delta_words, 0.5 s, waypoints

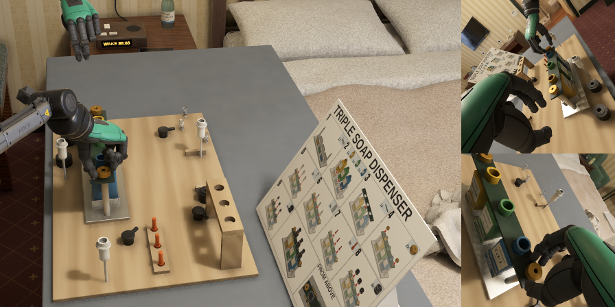R -220 767 1055, 1 100 0, 61 -1 79, 28, tips 15 26 124, 23 68 125, 6 69 125, -10 40 66, -22 39 60. L -323 698 1415, 18 95 -24, -35 30 89, 28, tips 15 -25 124, 24 -68 125, 7 -68 125, -10 -40 66, -21 -39 60. Base. Camera 902, 2 56 82, 100 -4 0

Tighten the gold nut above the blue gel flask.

R right 1 down 5 ccw 15 close 11t500504500i500493500m500497500r500500500l501500500 L right 0 close 1t500500500i500500500m500500500r500500500l500500500 B500500500
